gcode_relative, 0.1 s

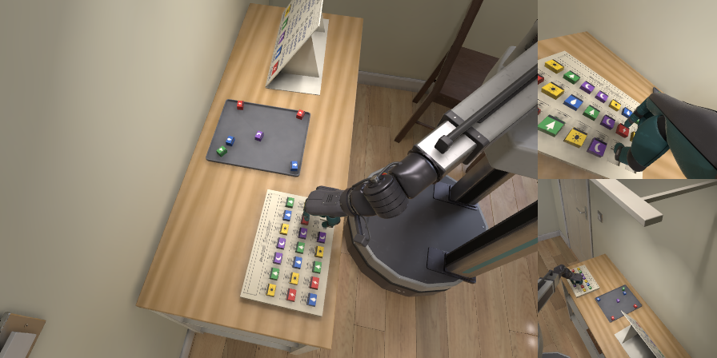R 472 433 68, 0 -1 -100, 100 -5 0, 15, tips 15 24 121, 15 72 123, 7 36 86, -8 31 78, -18 32 70. Base. Camera 496 779 855, 14 -47 -87, -95 -31 1

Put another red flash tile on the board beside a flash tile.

G91 G1 X14.8 Y-15.1 Z0.9 A0.1 B0.1 C-2.8 S17.6
M100 (thumb) 0.0 -2.0 0.3
